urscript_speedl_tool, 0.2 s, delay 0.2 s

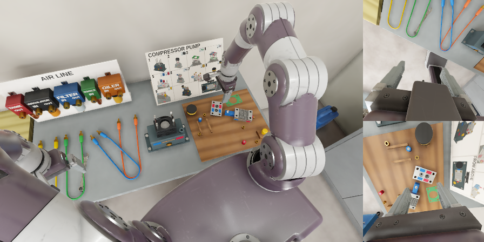R 193 760 560, 0 100 -2, -32 2 95, 67. L -338 584 133, 0 100 0, 85 0 52, 94. Base. Camera 906, 0 88 48, 100 0 0

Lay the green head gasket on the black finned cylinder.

speedl(in_tool([-0.185, 0.041, 0.087, 0.00, 0.01, -0.04]), a=5) # right
rq_move(74) # right
speedl(in_tool([0.000, 0.002, -0.001, 0.00, 0.00, 0.00]), a=5) # left
rq_move(0) # left
set_base([0.000, 0.000, 0.00])
